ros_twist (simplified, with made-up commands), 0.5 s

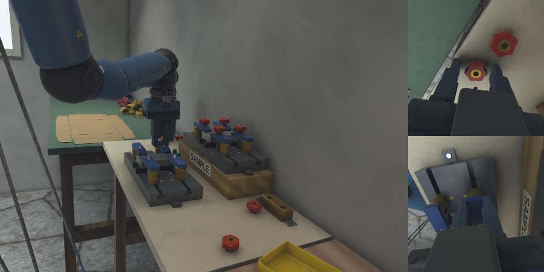R 412 76 792, 0 0 -100, 100 -1 0, 22. L 516 319 732, 0 0 -100, 41 -91 0, 48. Base. Camera 141 -702 1046, 45 85 -27, 89 -45 8

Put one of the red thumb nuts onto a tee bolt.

right_twist: {linear: {x: -0.002, y: -0.001, z: 0.001}, angular: {x: 0.00, y: 0.00, z: 0.00}}
right_gripper: {position: 0.037}
left_twist: {linear: {x: 0.000, y: 0.000, z: 0.004}, angular: {x: 0.00, y: 0.00, z: 0.00}}
left_gripper: {position: 0.000}
cmd_vel: {linear: {x: 0.000, y: 0.000}, angular: {z: 0.000}}
